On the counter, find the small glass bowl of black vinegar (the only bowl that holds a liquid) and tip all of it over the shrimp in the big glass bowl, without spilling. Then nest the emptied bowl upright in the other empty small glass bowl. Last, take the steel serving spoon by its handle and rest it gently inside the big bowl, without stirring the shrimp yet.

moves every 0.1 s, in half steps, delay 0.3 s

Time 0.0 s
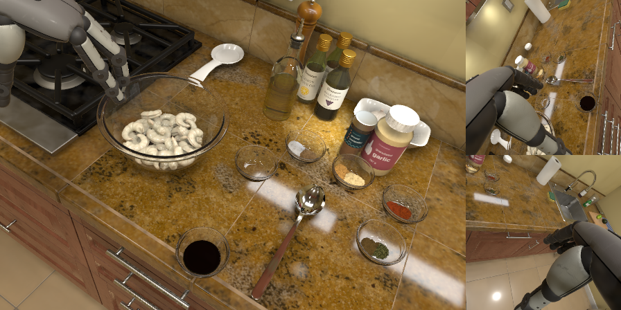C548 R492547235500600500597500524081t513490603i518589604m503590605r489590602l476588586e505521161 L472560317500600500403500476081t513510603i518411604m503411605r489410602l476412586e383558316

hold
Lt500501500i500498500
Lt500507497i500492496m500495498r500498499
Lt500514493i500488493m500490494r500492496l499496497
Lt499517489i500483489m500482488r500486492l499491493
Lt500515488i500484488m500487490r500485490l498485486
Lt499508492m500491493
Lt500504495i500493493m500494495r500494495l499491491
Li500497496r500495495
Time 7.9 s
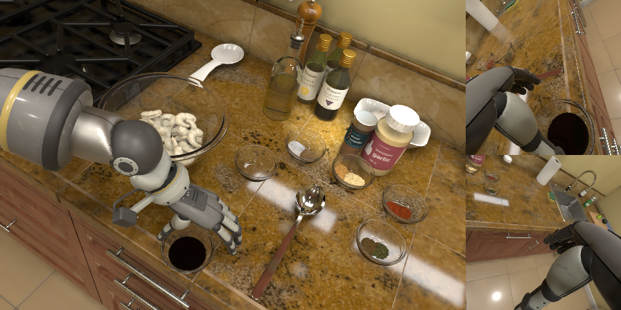C548 R492547235500600500597500524081t513490603i518589604m503590605r489590602l476588586e505521161 L506636323500600492401500511081t512520598i518402599m503401600r489401596l477404580e407577335

hold
hold
L500516500
L500530500
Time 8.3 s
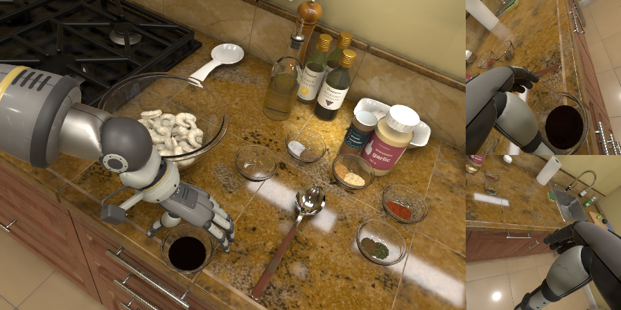C548 R492547235500600500597500524081t513490603i518589604m503590605r489590602l476588586e505521161 L503636324500600492401500511081t512522598i518400598m503400599r489399595l477403578e404574333

L500534500
L500530500
L500518500
hold
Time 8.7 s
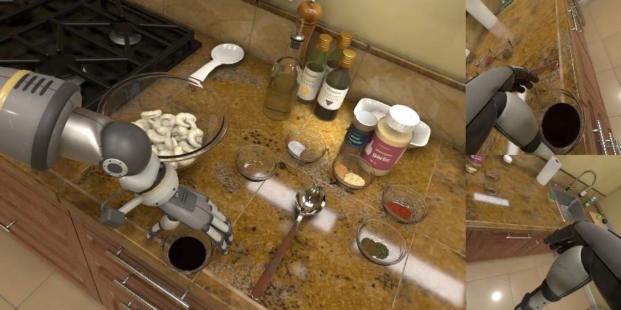C548 R492547235500600500597500524081t513490603i518589604m503590605r489590602l476588586e505521161 L503639324499600492401500511081t512522598i518400598m503400599r489399595l477403578e405575334

hold
Lt500498501i499501501m500502501r500501501l500502502
Lt500494503i499504503m500505503r500504503l500505504
Lt500491505i500507505m500508505r500507505l500508506
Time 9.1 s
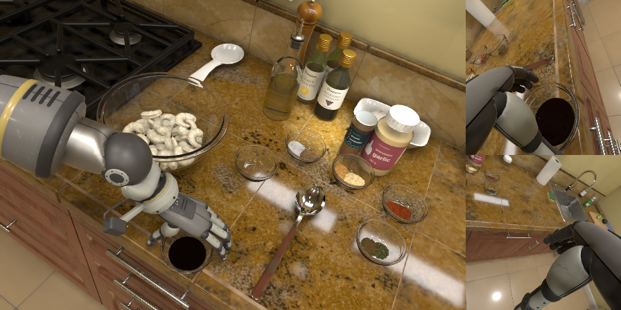C548 R492547235500600500597500524081t513490603i518589604m503590605r489590602l476588586e505521161 L503643324499600492401500511081t512522598i518400598m503400599r489399595l477403578e406576334

Lt500489505i500510506m500510505r500510506l500509506
Li500511505m500511503r500511504l500509506
Lt500492503i500512504m500512502r500512502l500508505
Lt500501500i500505502m500507501r500511501l500506503
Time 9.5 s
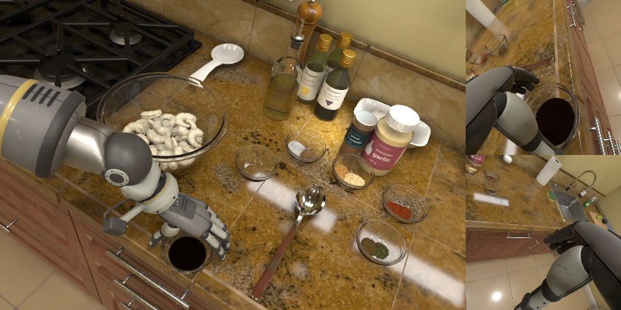C548 R492547235500600500597500524081t513490603i518589604m503590605r489590602l476588586e505521161 L503643324499600492401500511081t512517600i517403600m503404602r489403598l477407582e406576334

Lt501500500i500499499m500501500r500504500l500502501
Lt500489503i500501501m500501501
Lt500479504i500507502m500503500
Lt500474504i499511503m500506501
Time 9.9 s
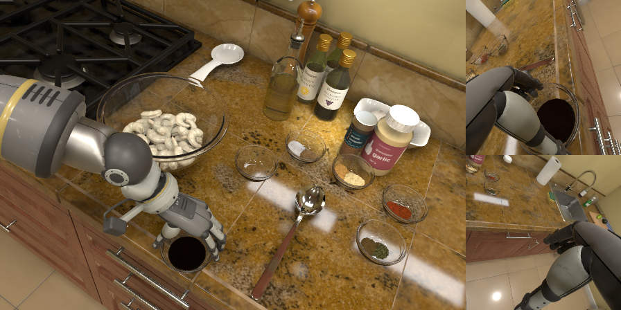C548 R492547235500600500597500524081t513490603i518589604m503590605r489590602l476588586e505521161 L503643324500600492401500511081t512512603i518412605m503415605r489417602l477417589e406576334

Lt500477503m500507500r500504501
Lt500475504i499516504m501511500r501506501l500503501
Lm501512500
Lm501511500r501504500
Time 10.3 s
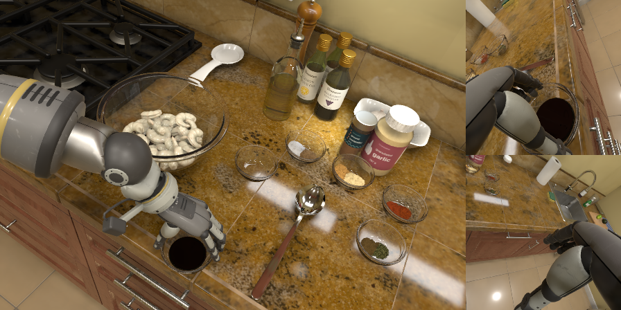C548 R492547235500600500597500524081t513490603i518589604m503590605r489590602l476588586e505521161 L503643324499600492401500511081t513509604i518411604m503414605r489416602l477417588e406576334

L500500500i499514503m500509500
L500488500
L499472503
L497452508
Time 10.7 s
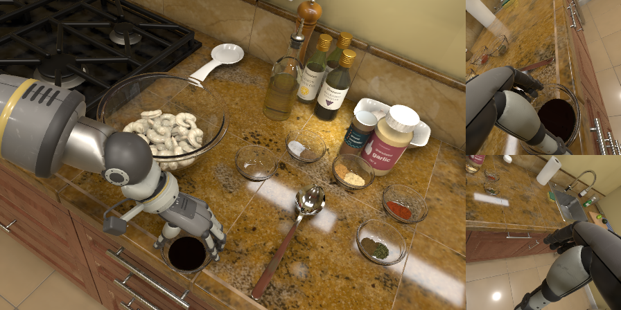C548 R492547235500600500597500524081t513490603i518589604m503590605r489590602l476588586e505521161 L503643324500600492401500511081t513511603i518412605m503416605r489419602l477420589e406576334

L496436512i499511503r500503500
L494424522500498500500e484492492
L490420534
L487422547500498500500
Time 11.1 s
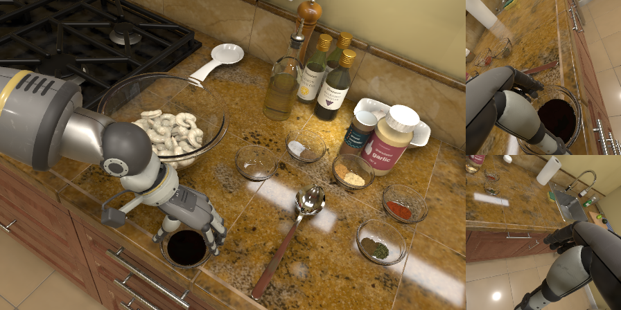C548 R492547235500600500597500524081t513490603i518589604m503590605r489590602l476588586e505521161 L503637324500600492401500511081t513511603i518413605m503417605r489419602l477420589e404574333

L485428556500496500500
L479444569500496500500
L477462581
L477478590500498500500
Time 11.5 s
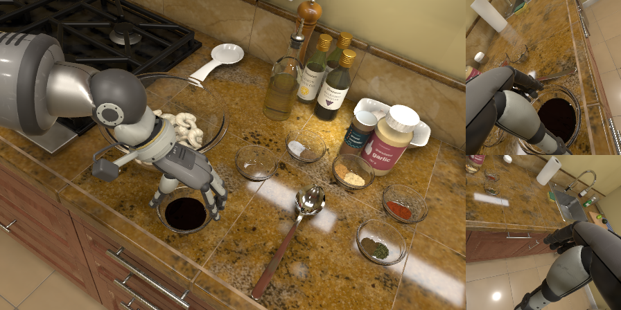C548 R492547235500600500597500524081t513490603i518589604m503590605r489590602l476588586e505521161 L501620332500600492400500509081t513511603i518413605m503416605r489419602l477420589e400572331

L474492593500496500500t499472504m502508500r501504501
L472500594501496502500
L474502593
L474502593500498500500
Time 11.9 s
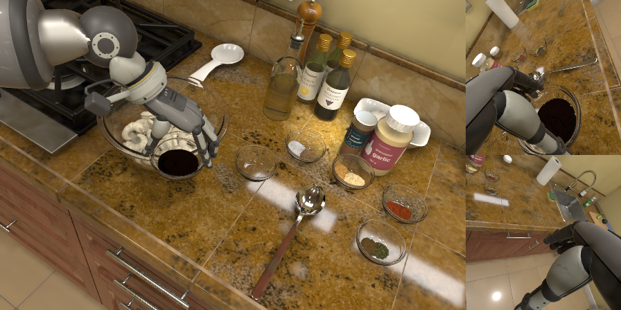C548 R492547235500600500597500524081t513490603i518589604m503590605r489590602l476588586e505521161 L496611349500600492400501507081t513511603i518413605m503416605r489419602l477420589e399572331

L474502593500496500500
L475502591
L477504585503498501500
L480504571503498501500
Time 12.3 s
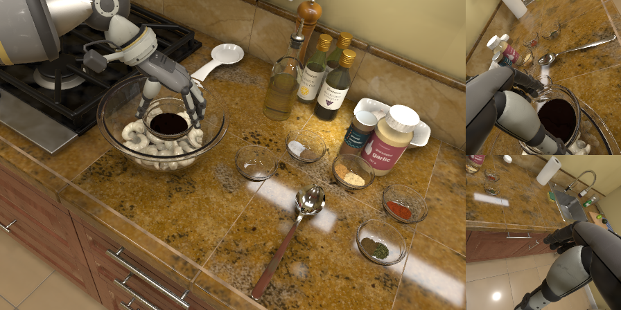C548 R492547235500600500597500524081t513490603i518589604m503590605r489590602l476588586e505521161 L490611370500600492400500505081t513510603i518413605m503416605r489419602l477420589e403575333

L485502556500496500500
L489498541
L492500527
L496500512
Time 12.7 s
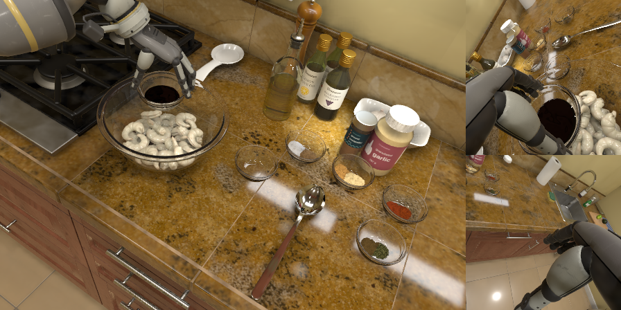C548 R492547235500600500597500524081t513490603i518589604m503590605r489590602l476588586e505521161 L484612388500600492400500503081t513510603i518413605m504416605r489419602l477420589e412582337

hold
hold
L500500500
hold
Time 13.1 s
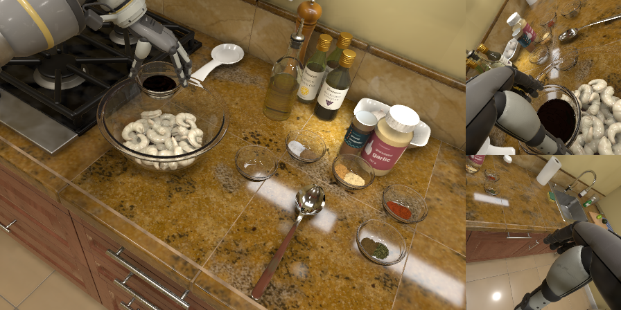C548 R492547235500600500597500524081t513490603i518589604m503590605r489590602l476588586e505521161 L483612395500600492400500502081t513510603i518413605m504416605r489419602l477420589e418586338

hold
L500500500503500501500
L499502503508500503500
L497508503514500507500
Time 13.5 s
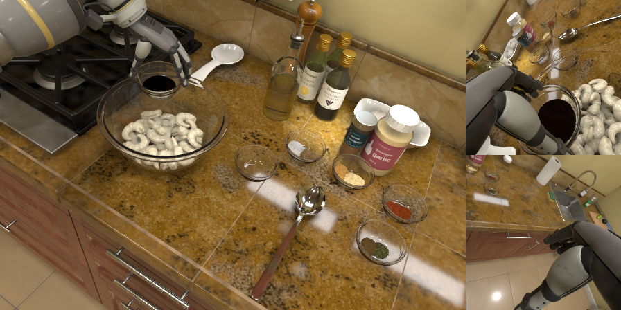C548 R492547235500600500597500524081t513490603i518589604m503590605r489590602l476588586e505521161 L483612395500600492400500502081t513510603i518413605m504416605r489419602l477420589e418586338

L497512503521500509500
L498516505526500511500
L497524508531500513500
L497530508532500515500i497511503r501503500
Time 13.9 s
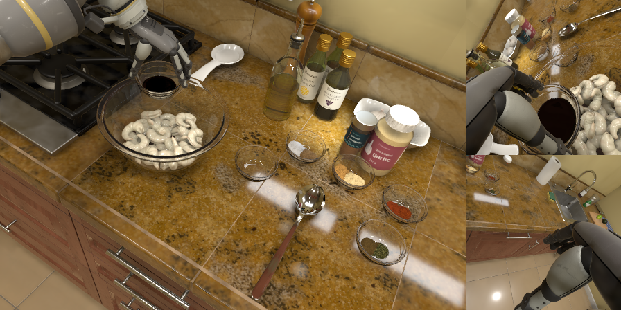C548 R492547235500600500597500524081t513490603i518589604m503590605r489590602l476588586e505521161 L482613395497600498400497502081t513510603i518413605m504416605r489419602l477420589e416585338

L498528505531500513500
L497524503530500514500
L498516501527500513500
L500512500526500511500
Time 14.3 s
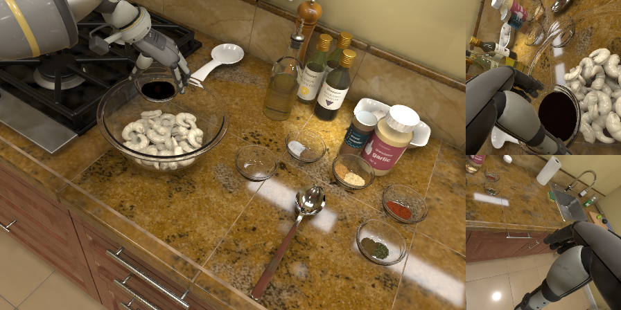C548 R492547235500600500597500524081t513490603i518589604m503590605r489590602l476588586e505521161 L481618398487597520401487500081t513510603i518413605m504416605r489419602l477420589e410580336

L503506497524500510500
L502498495521500509500
L503494492521500509500
L503496492521500509500e495496498
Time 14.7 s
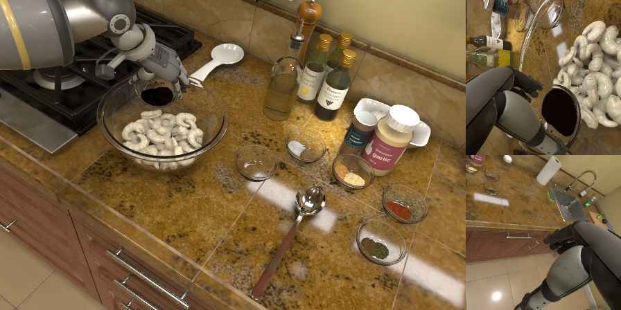C548 R492547235500600500597500524081t513490603i518589604m503590605r489590602l476588586e505521161 L481622399478589540403478496081t513510603i518412605m503416605r490419602l477420589e407576335

L503496492521500509500
L503496492521500509500
L503496492522500510500
L505496491524500512500
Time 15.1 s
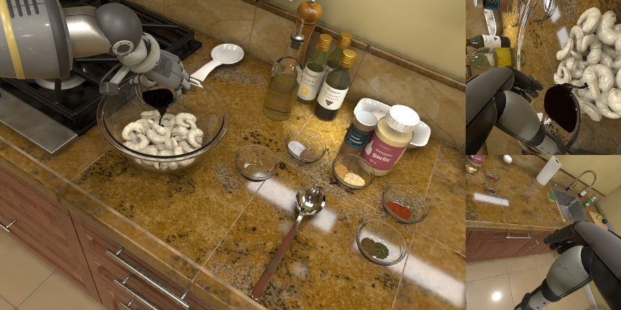C548 R492547235500600500597500524081t513490603i518589604m503590605r489590602l476588586e505521161 L481622398473580554404472492081t513510603i518412605m503416605r490419602l477420589e405574334

L504496490524500512500
L504496490524500512500
L504494490527500513500
L504490490530500514500
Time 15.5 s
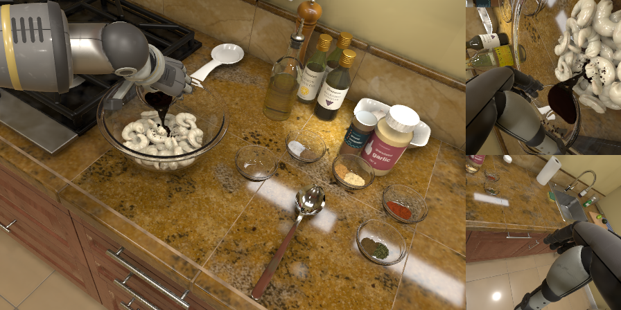C548 R492547235500600500597500524081t513490603i518589604m503590605r489590602l476588586e505521161 L482620396467567567407467487081t513510603i518412605m503416605r490419602l477420589e405573333

L505486487531500513500
L505486487532500515500
L505486487532500515500
L507484486532500515500
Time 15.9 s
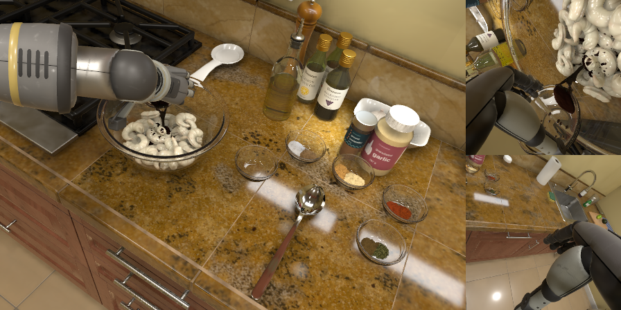C548 R492547235500600500597500524081t513490603i518589604m503590605r489590602l476588586e505521161 L483618395461548579410461479081t513510603i518412605m503416605r490419602l477420589e406573334

L505484487532500515500
L505486487534500514500
L505488487532500515500
L506488489530500514500
